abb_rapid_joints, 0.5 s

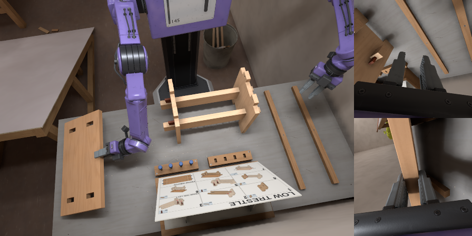R joints 98 -2 -11 72 -50 -71 78, 530 -489 112, -4 -92 -39, 1 39 -92, 24. L joints 111 82 63 99 -48 -86 -8, 492 402 242, 12 -29 -95, 74 67 -11, 30. Torso joints 766. Base. Camera 819 -171 1031, -39 4 -92, 20 98 -4
T_ROB_R: MoveAbsJ [98.2,-2.1,-11.4,71.8,-50.5,-71.5,78.3], vmax, fine, tool0;
T_ROB_R: g_MoveTo 23.9;
T_ROB_L: MoveAbsJ [111.2,81.7,63.4,99.0,-47.9,-86.2,-8.3], vmax, fine, tool0;
T_ROB_L: g_MoveTo 30.0;
Set_torso [766.2];
Set_base [0.0,0.0,0.0];

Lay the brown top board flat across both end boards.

T_ROB_R: MoveAbsJ [124.1,15.6,-5.8,86.5,-52.5,-57.5,54.4], vmax, fine, tool0;
T_ROB_R: g_MoveTo 0.0;
T_ROB_L: MoveAbsJ [111.3,81.8,63.4,99.0,-47.8,-86.2,-8.1], vmax, fine, tool0;
Set_base [-0.2,0.0,0.0];
